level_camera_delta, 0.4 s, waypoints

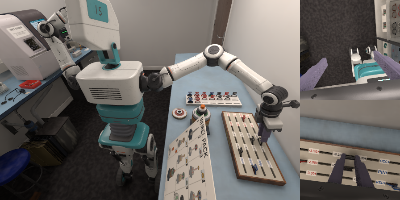R 489 621 413, 19 98 -3, -21 1 -98, 25. L -349 267 991, 0 100 0, 98 0 -20, 128. Base. Camera 700, -7 62 78, 99 11 0

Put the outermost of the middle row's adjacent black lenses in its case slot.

R500511500500500500475 L500500500 B500500500
